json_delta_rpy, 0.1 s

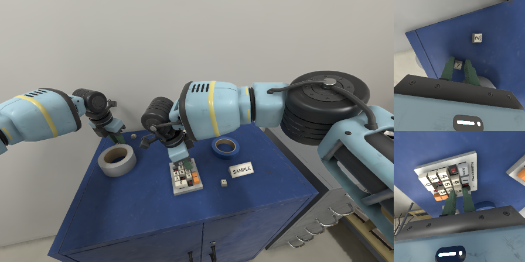R 514 -13 49, 6 -29 -95, 99 16 1, 17. L 685 271 22, 17 -6 -98, -38 -93 -1, 25. Base. Camera 195 -9 435, 78 -8 -62, -11 -99 0

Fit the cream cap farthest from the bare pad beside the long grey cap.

{"right": {"rotation": {"roll": 0.0, "pitch": 0.0, "yaw": -0.5}, "grip": 0.18}, "left": {"position": {"x": 0.1, "y": -0.1, "z": -0.8}, "grip": 0.13}}
